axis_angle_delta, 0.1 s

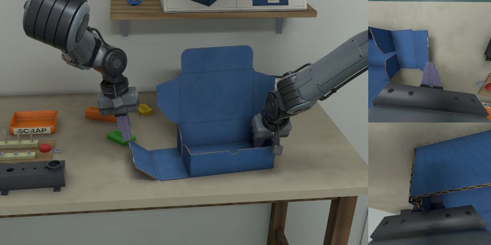R 202 -111 27, 53 1 -85, -2 100 0, 13. L 192 263 95, -1 -17 -99, 19 97 -17, 0. Base. Camera -969 351 746, 87 -18 -47, -19 -98 2

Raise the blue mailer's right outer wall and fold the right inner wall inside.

right position: -0.1 -0.1 -0.4; rotation: 0.06 -0.99 0.14 1.3; gripper: 0.9
left position: 0.8 2.3 -3.1; rotation: -0.67 0.13 0.73 14.4; gripper: 0.0
base: 0.0 0.0 0.0
